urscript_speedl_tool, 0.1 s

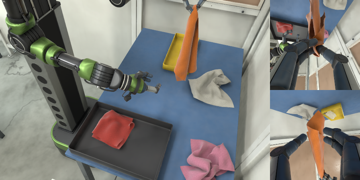R 76 659 618, 66 50 57, -65 0 76, 36, tips 0 -27 145, 12 26 146, -12 26 146. L 222 421 775, 2 91 -41, 99 -9 -15, 0, tips 0 7 146, 12 -3 146, -12 -4 148. Base. Camera 892, 0 75 66, 100 0 0

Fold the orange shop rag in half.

speedl(in_tool([0.000, 0.000, 0.000, 0.00, 0.00, 0.00]), a=5) # right
rq_move(181) # right
set_thumb([0.000, 0.000, 0.000]) # right
set_index([0.000, 0.000, 0.000]) # right
set_middle([0.000, 0.000, 0.000]) # right
speedl(in_tool([0.000, 0.000, 0.000, 0.00, 0.00, 0.00]), a=5) # left
rq_move(255) # left
set_thumb([0.000, 0.000, 0.000]) # left
set_index([0.000, 0.000, 0.000]) # left
set_middle([0.000, 0.000, 0.000]) # left
set_base([0.000, 0.000, 0.00])
